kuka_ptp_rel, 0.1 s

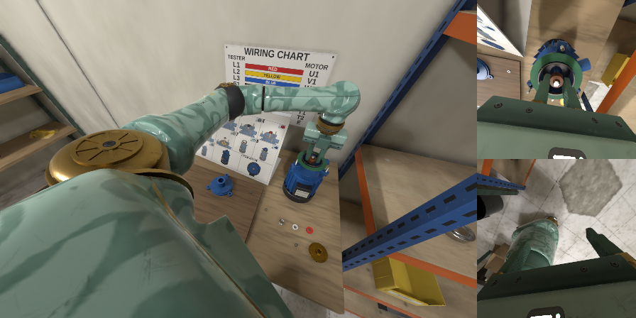R joints -10 43 -19 127 69 -114 81, 258 -288 -13, 0 -1 -100, -12 -99 1, 110. L joints 85 39 -79 84 120 -115 114, 540 235 204, 0 0 -100, 53 -85 0, 24. Torso joints 361. Base. Head 55 46. Camera 104 66 599, 40 57 -72, 82 -57 0

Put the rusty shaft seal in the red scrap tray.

L: PTP_REL {A1 1.70, A2 0.42, A3 -0.28, A4 0.36, A5 2.08, A6 -1.40, A7 0.88}
L: GRIP(0.1)
